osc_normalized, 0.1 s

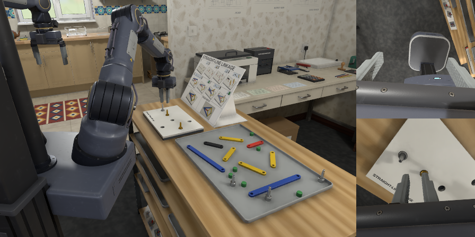R 591 -244 95, 0 0 -100, -18 -98 0, 20. L 402 193 326, 0 0 -100, 0 -100 0, 110. Base. Camera -544 -484 536, 89 14 -42, 14 -99 -2

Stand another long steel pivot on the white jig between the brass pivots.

[-0.128, -0.078, 0.003, 0.000, -0.001, -0.013, 0.63, 0.000, 0.000, 0.000, 0.000, 0.000, 0.000, -1.00, 0.000, 0.000, 0.000]
